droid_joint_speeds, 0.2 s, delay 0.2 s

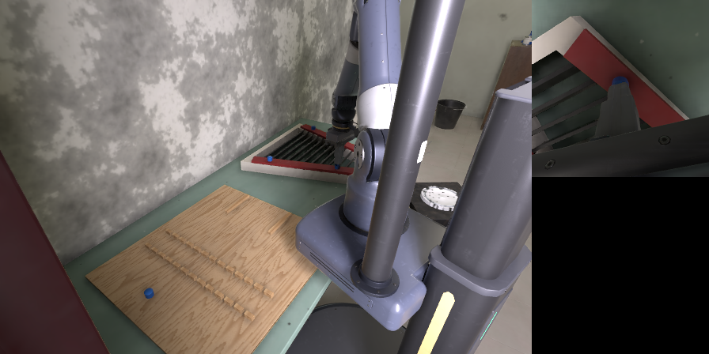R joints 35 40 107 0 34 -43, 364 -213 85, 0 0 -100, -13 99 0, 0. Torso joints 529. Base. Camera -269 546 615, 70 -49 -53, -59 -81 -3

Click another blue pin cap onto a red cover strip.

[0.00, 0.05, -0.01, 0.00, -0.05, 0.00, 1.00, 0.000, 0.000, 0.000, 0.00]
